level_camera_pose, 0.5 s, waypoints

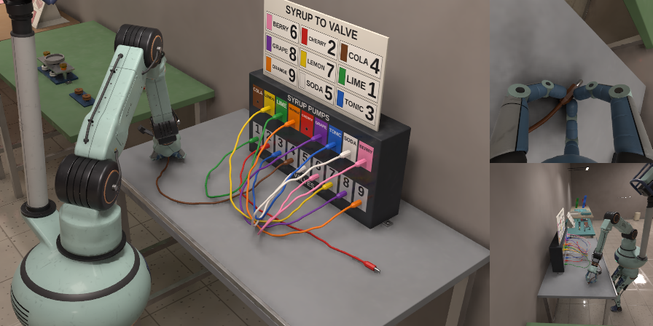R -261 1088 1846, -6 76 65, 82 -33 46, 13, tips 0 -17 132, 11 6 130, -13 8 132. Base. Camera 1101, 0 52 85, 100 0 0
R435772711494576565582467546013t500500500i500500500m500500500 B500500500

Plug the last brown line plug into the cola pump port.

R435760711496552585585457530000t500506497i497499500m507494495
